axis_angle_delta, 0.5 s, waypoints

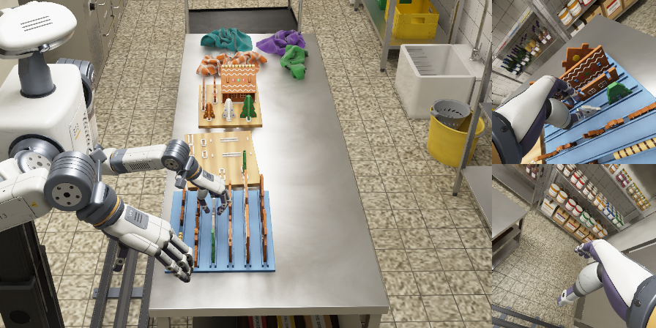R 365 -507 1430, 0 0 -100, 100 0 0, 96, tips 15 -12 123, 21 106 124, 4 106 125, -13 107 122, -28 104 102. L 437 185 967, 0 0 -100, -100 -1 0, 21, tips 15 -29 124, 24 -64 125, 6 -65 125, -10 -40 66, -21 -39 59. Base. Camera 511 -1254 2189, 1 81 -59, 100 -1 1

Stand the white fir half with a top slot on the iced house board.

right position: 0.0 0.0 0.0
left position: 0.0 0.0 -3.4; rotation: -0.43 0.90 -0.04 0.5; gripper: 2.1; thumb: 0.0 0.0 0.0; index: 0.0 -0.1 0.0; middle: 0.0 0.0 0.0; ring: 0.0 0.0 0.0; little: 0.0 0.0 0.0
base: 0.0 0.0 0.0
